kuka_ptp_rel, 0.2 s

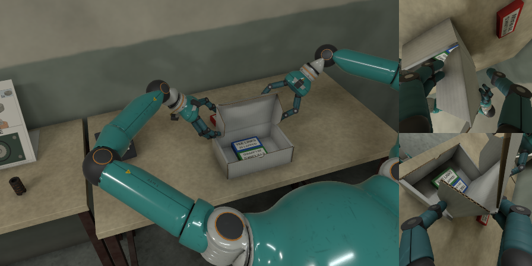R joints 128 81 -78 100 141 -63 -9, 522 -94 156, 0 74 -67, 63 53 57, 69, tips 0 -44 145, 12 42 146, -12 43 147. L joints 133 80 -88 95 -35 62 7, 542 106 138, 0 -73 -68, 88 -32 34, 79, tips 0 49 145, 12 -48 147, -12 -48 147. Torso joints 322. Base. Camera -298 365 837, 74 -18 -65, -28 -96 -6

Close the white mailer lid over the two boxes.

R: PTP_REL {A1 -1.54, A2 0.98, A3 1.64, A4 3.26, A5 -1.41, A6 1.18, A7 -6.00}
R: GRIP(69.3)
R: SET_thumb({thumb_x 0.0, thumb_y 1.0, thumb_z 0.8})
L: PTP_REL {A1 -0.67, A2 1.15, A3 -0.65, A4 2.36, A5 -0.29, A6 -1.82, A7 2.48}
L: GRIP(80.1)
